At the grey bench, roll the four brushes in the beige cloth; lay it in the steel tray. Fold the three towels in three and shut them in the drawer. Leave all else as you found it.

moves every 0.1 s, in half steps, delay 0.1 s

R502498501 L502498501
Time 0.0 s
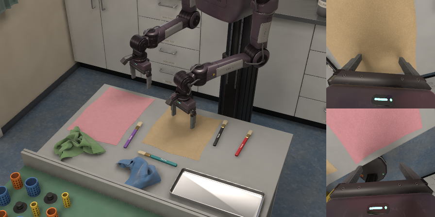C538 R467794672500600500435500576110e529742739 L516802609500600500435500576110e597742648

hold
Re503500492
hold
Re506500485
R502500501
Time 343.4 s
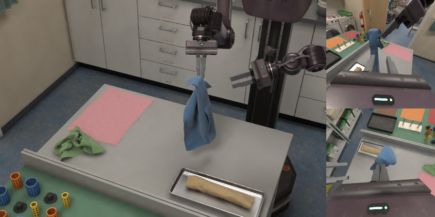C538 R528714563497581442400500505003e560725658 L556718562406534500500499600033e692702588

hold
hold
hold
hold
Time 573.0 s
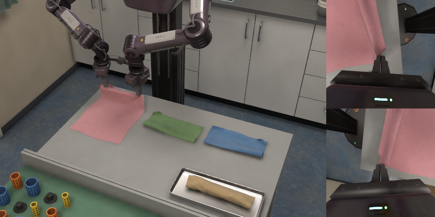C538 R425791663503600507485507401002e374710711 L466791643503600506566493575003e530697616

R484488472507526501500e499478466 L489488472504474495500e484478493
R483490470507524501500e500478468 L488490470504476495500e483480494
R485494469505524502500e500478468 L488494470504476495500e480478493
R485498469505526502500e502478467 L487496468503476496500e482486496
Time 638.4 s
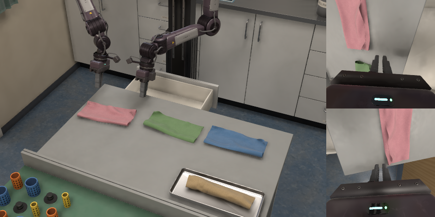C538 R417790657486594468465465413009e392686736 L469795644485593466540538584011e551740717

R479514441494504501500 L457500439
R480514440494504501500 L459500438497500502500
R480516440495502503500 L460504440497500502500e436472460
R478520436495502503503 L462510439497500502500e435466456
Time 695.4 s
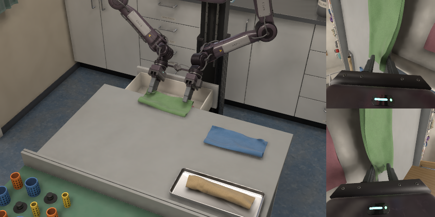C538 R479803662467564431473423442034e442714736 L520803642467564430527577558034e616737696

L501500502
hold
hold
R501500502500500500493 L501498502500500500494
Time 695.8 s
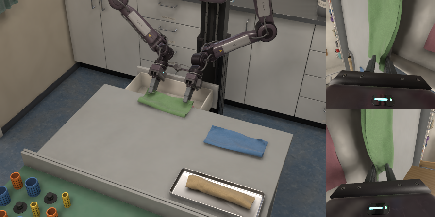C538 R479803662467564431473423442027e442714736 L520803642467564430527577558027e616737696

R502500504
R502500504500500500494 L504502503500500500493
R503502505 L505504504
R503504505500500500493 L503504505500500500493
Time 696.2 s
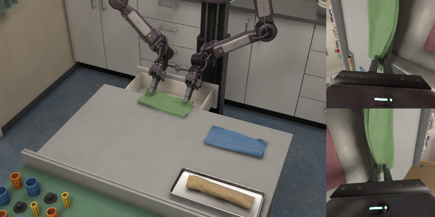C538 R479803662467564431472424442014e442714737 L520803642467564430527577558014e616737696

R505504504500500500493 L503502505500500500493
R505502504500500500495 L503502505500500500495
R503502505 L502502504
R503502505 L502504504
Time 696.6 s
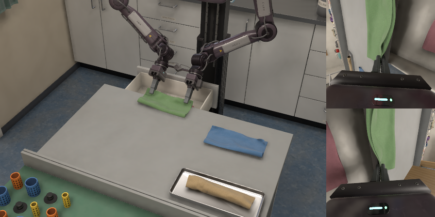C538 R480804663468565431472424442003e442714737 L521804643467564430527577558003e616737697

R503504505 L503504505
L503504505
R502502504
hold
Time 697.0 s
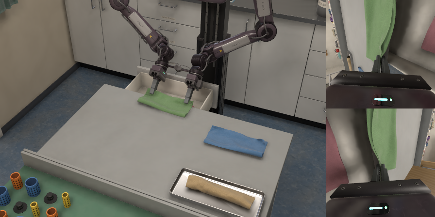C538 R480805663468565431472424442003e443715737 L521805644467564430527577558003e616737697

hold
hold
hold
R500480500504500498500 L503482505508500498500
R500460500510500497500 L504464507513500495500
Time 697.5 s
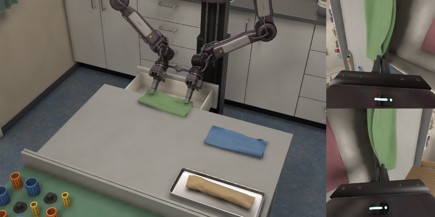C538 R480805664468565431472424441003e443715737 L521805644468564430527577558003e616737697

R501452502513498495500 L504456507515500494500
R503452505514498492500 L500454509515500494500
R499452510514500492500 L500452512514500492500
R495456516515500494500 L496454514514500492500
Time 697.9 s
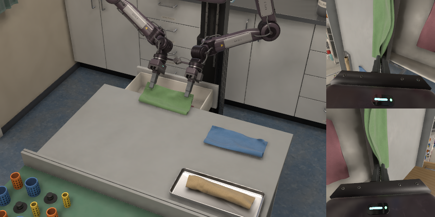C538 R480795664471573438469431434003e436709742 L521795646471573438531568566003e619736696

R495462521517500493500 L493462520517500493500
R495468528516500491500 L491468525517500493500
R493474536517500493500 L492472534516500491500
R492480543517500493500 L493478541516500491500
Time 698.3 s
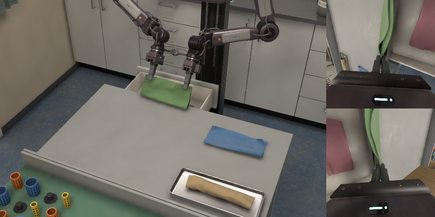C538 R478787669475581447465441427003e432706753 L519787650475581448534558574003e617736694

R493490545515500494500 L494490542515500494500
R492502543513500495500 L493500541513500495500
R494518538511500496500 L492516539511500494500
R496530534509500495500 L494528535509500495500
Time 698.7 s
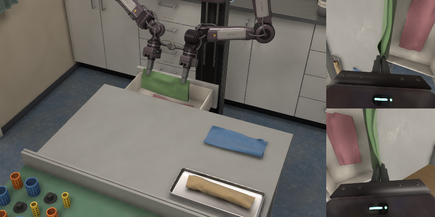C538 R476786678479587455463451421003e431704763 L517786659479588456537548579003e613737692

R495538528507500496500 L496538530508500498500
R495542521508498498500 L495540521506500499500
R496542514e501506490 L496542514504500498500
R498542508502500499500 L498542508504500498500
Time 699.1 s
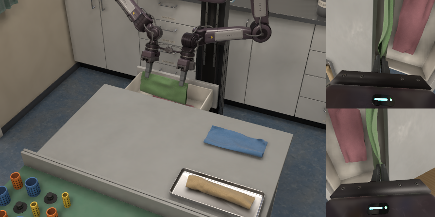C538 R474794683482590460462456418003e432704765 L516795664481590461538543582003e610738697

R500544504 L500542504
R502544504502500499500 L500544504
R501542502 L501544502
R500542500 L500542500
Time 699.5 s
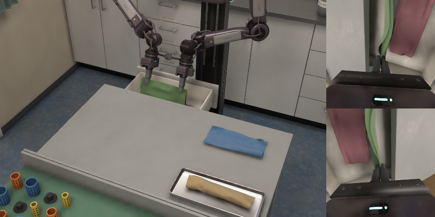C538 R474803684482590461462457418003e433707763 L515803665482591462539542582003e608740703

R501544497 L501542497
R500540496 L501540497
R502524499 L501524497
R503506501
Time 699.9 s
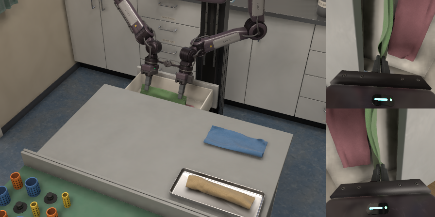C538 R473813683482590461462457418003e435711760 L515814665482591462538542582003e606740707

hold
hold
hold
hold
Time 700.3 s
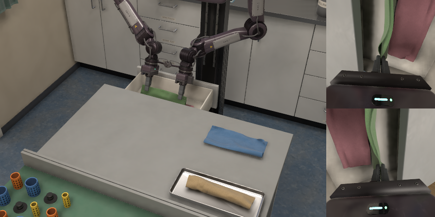C538 R473814683482590461462457418003e436711760 L515814664482591462538542582003e606740707

hold
R502498499 L502498499
hold
R503498501 L503498501
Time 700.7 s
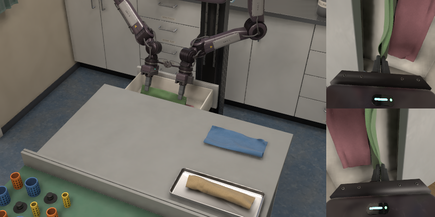C538 R473814683482590461462457418003e436711760 L515814664482591462538542582003e606740707

hold
hold
R506506511502500499500 L507506508502500499500
R510514518504500500500 L509512516504500498500
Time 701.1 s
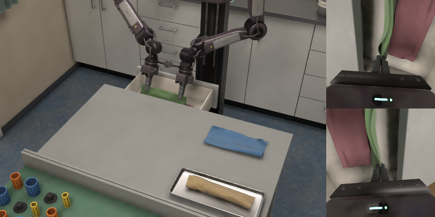C538 R473814683482590461462457418003e436711760 L515814664482591462538542582003e606740707

R511518519504500500500 L510516518504500498500
R510518518504500498500 L509518516504500500500
R509520516505500497500 L509520516504498500500
R510520515505500497500 L509520516504500498500
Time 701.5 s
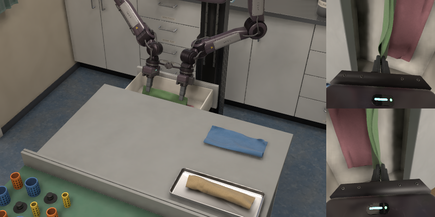C538 R475817686483592464461460417003e437712760 L516817667483592464539540583003e607740709

R509520516505500497500 L509520516505500497500
R509520516506500499500 L509520516505500497500
R508520514506500499500 L509520516505500497500
R509520516 L509520516506500499500
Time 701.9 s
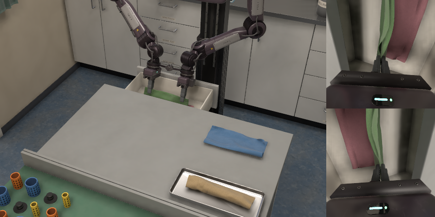C538 R477823690485594468461465415003e438714760 L518823671485593468540536585003e606740711

R510518515504500498500 L510520515506500499500
R509518516505500497500 L509520516505500497500
R509520516505500497500 L509520516505500497500
R510520518505500497500 L509520516
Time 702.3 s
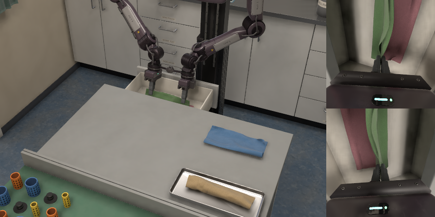C538 R478826693486595471460468414003e440716760 L519827674486595471540532586003e605740713

R509520516505500497500 L509518516504500500500
R509518516505500497500 L510518518505500497500
R509518516506500499500 L509520516505500497500
R509520516506500499500 L509520516505500497500
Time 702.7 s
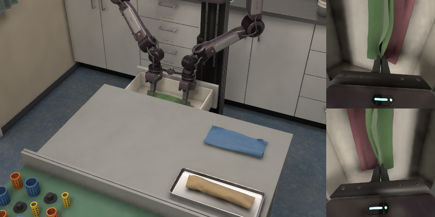C538 R479831696488596474459472413003e442718760 L521831677488596474540528587003e604740714

R509520516505500497500 L509520516506500499500
R509518516504500498500e505504493 L508516514506500499500
R506510511 L506510511
hold
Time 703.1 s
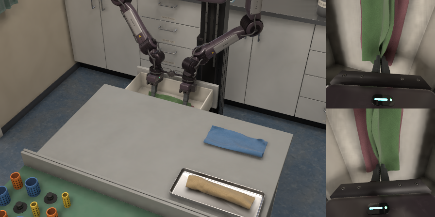C538 R481836700490597478459476412003e443720759 L522836681490597479541524588003e603740716

R503498501502500499500 L503500501
hold
hold
hold
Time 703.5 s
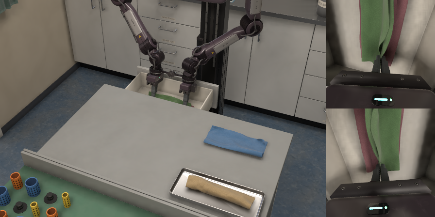C538 R481836700490597478459476412003e443720759 L522836681490597479541524588003e603740716

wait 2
R502498504502500499514 L504498503502500499514
R503498505504500498527 L504498503504500498527
R505498504504500500500 L504498503504500498500
R505498504506500499539 L504498503504500498539
R503498505505500497500 L503498505505500497500
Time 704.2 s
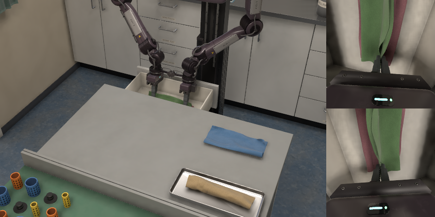C538 R481836700491598480459478411006e443720759 L523836681491598481541522589003e603740716

R504498507505500497533 L504498507505500497540
R504498507505500497500 L504498507505500497528
R506498506505500497513 L505498509505500497522
R506498506506500499500 L504498507505500497500
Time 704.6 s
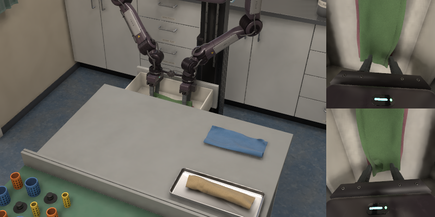C538 R482836701493599485458483411053e443720759 L523836682493599484542517589054e602740716

R507498508506500499510 L504500507506500499509
R506498506505500497500 L507500508506500499500
R504500507505500497500 L507498508505500497500
R503500505
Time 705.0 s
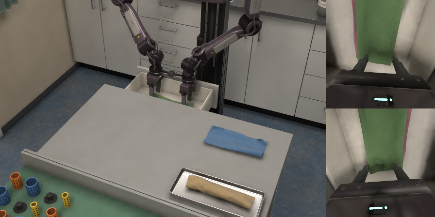C538 R483836703495599489458488410072e444720758 L524836684495599489542512590072e602740717

L501500502
hold
hold
hold
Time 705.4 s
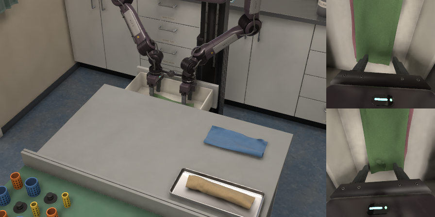C538 R483836703495599490458489410072e444720758 L524836684496599490542511590072e601740717

R503486501 L503486501
R502474499500500500494 L503474501501500502495
R501466497498500501500 L502466499499500503500
R500460496495500503487 L500462496495500503488
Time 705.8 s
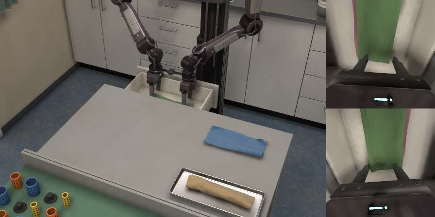C538 R483832703495599490458489410072e443719759 L524832684495599490542511590072e603740718

R498454492493500504500 L499454489493500504500e518498495
R495448487491500505476 L498448485491500505480e518498490
R496442480489500506500 L498444480490500503500
R498440476489500506489 L501440477489500504489
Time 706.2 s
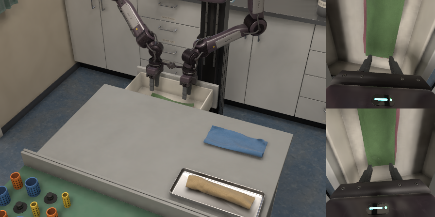C538 R482822701492598484459483411048e439715762 L523822682492598484541517589049e607740716

R504436470489500504500 L504436470488500507500
R508434466487500505490 L507434464488500507489
R510438460488500507500 L509438458489500504500
R512446455489500506492 L512446455489500504493
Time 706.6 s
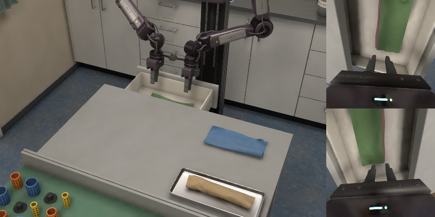C538 R482810695489597477459474412027e436711763 L524809676489597477541526588027e614739709

R513454449489500506500 L512454448489500506500
R515458441489500506492 L515460441489500506492
R519464435491500505500 L519464435489500506500
R522468428490500503496 L522468428491500505495
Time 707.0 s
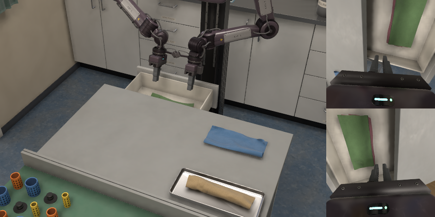C538 R485798681485594468461465415011e437713759 L527798662485594468539535585012e619737703

R525474422490500503500e525524445 L527474421490500503500
R524480423491500505500 L525480422490500503500
R516486450 L518490449
hold
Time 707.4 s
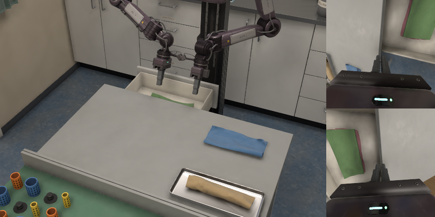C538 R490793665482591462462458418005e443718749 L532793646482591462538542582004e621737706

L501498502498500501500
hold
hold
hold
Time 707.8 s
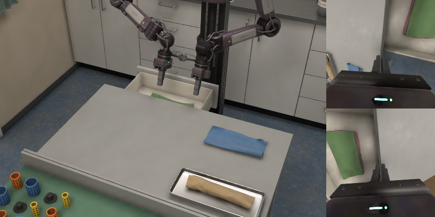C538 R490793665482591462462458418005e444719748 L532793645482591462538542582004e621737707

R501500497
L499498503
R501498502 L499498503
hold
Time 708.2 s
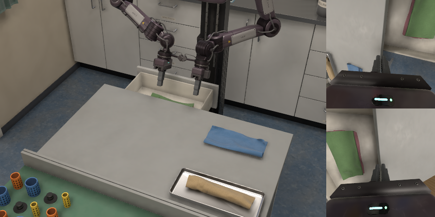C538 R490793664482591462462458418005e444719747 L532793645482591462538542582004e621737707

L501500502
hold
hold
B500503500
B500511500
